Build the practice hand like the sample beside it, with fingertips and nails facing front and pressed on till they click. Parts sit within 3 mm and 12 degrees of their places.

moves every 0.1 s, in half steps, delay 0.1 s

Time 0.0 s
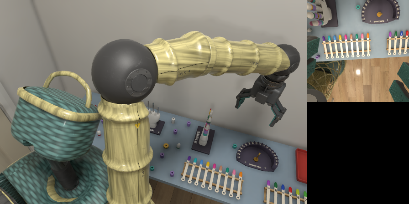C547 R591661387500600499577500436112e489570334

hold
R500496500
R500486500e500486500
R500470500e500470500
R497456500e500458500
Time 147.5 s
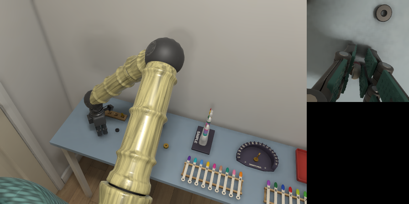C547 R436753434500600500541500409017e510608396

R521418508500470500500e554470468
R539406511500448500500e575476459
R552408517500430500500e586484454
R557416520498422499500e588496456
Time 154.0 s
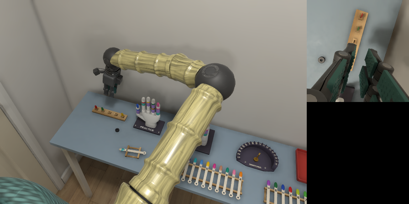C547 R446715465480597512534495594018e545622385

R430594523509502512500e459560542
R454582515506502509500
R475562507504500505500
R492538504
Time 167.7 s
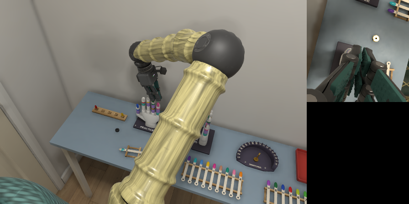C547 R505700444529594481465492407002e538583366

R500502500
R500506500
R501510498
R501514498
R501516498500500500500
hold
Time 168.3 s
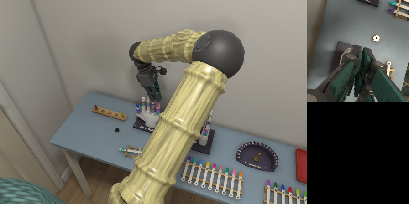C547 R505701444529594482465493407002e538583366

R500500500
hold
hold
hold
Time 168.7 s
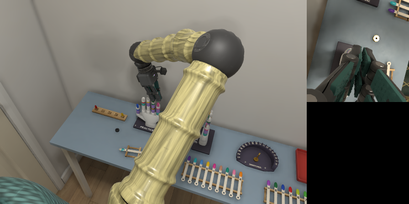C547 R505701444529594481465493407002e538583365

hold
hold
R500502500500500500510
R500502500500500500508
hold
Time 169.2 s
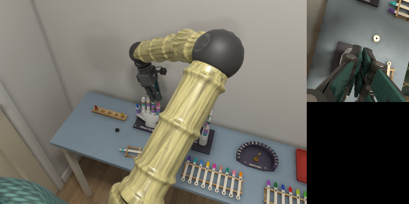C547 R505701444529594482465493407006e538583366

hold
R500490500
R500464500
R493444502e499478482
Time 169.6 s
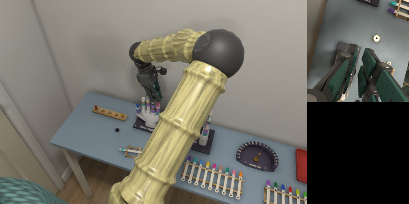C547 R505700444529594482465493407013e538583365

R477440508503500500500e490478487
R454462515504498498504e471484506
R425498527505498496500e447494531
R408534534508498496500e432508551
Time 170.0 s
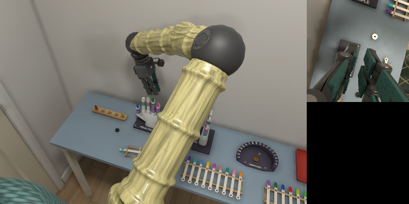C547 R500689446530594484465495406014e535578363

R403562537508496496500e425520564
R408580534507496498500e424530568
R415594531508498499500e427540568
R423604527508498499500e432550564
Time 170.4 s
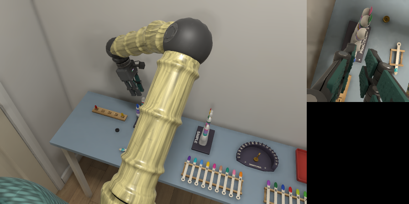C547 R481701453533594489467500405018e520582376

R432610524508498499500e436556562
R446610519506498499500e445560557
R463604513504498501500e457558548
R480588507e471550536
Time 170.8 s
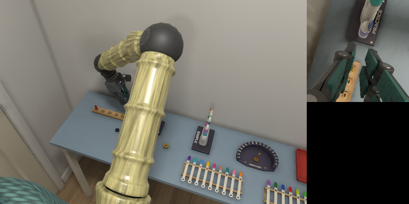C547 R466723458534594493468505405018e506594390

R490564503e485536524
R496538499e492522514
Re498510506
R500502500
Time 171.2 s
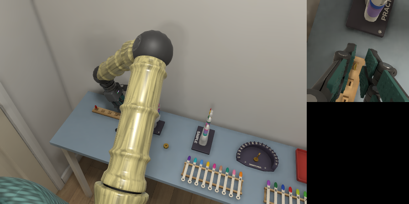C547 R463738459534594494469506405018e501602396

hold
hold
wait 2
R501500498
hold
